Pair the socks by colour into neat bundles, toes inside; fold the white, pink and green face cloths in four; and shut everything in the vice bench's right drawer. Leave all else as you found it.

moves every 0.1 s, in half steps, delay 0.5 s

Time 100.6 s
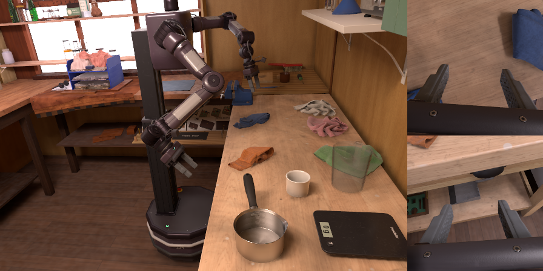C525 R479658506569568478469500405060e504586564 L569627666522596486446500416068e540537745

R540438488499506511500
R546442485499506511503
R549450484497506511500
R553456481497508511503
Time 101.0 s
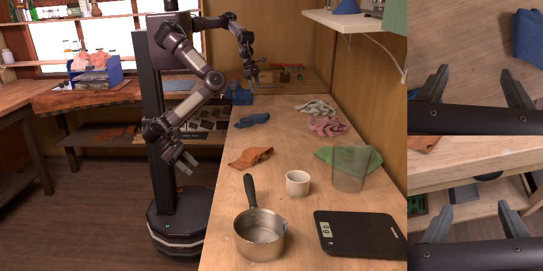C525 R480654506568570478469500405066e506585565 L569627666522596486446500416068e540537745

R557460480497510511500
R561462480497512511500
R562466482497514511500
R558470483497514511500
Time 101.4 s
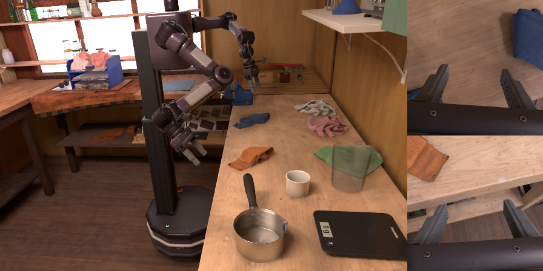C525 R491640502560576474465495406074e514585581 L569627666522597486446500416068e540537745

R537484491
R512496499e482510495
Re499500484
hold
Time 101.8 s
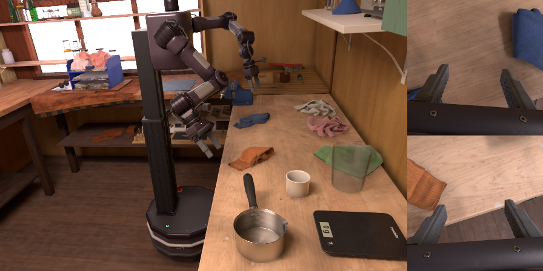C525 R505632497549581467457490410077e505596598 L569627666522596486446500416068e540537745

Re499502482
hold
R502496499500502500503e480512483
R528486490502508506500
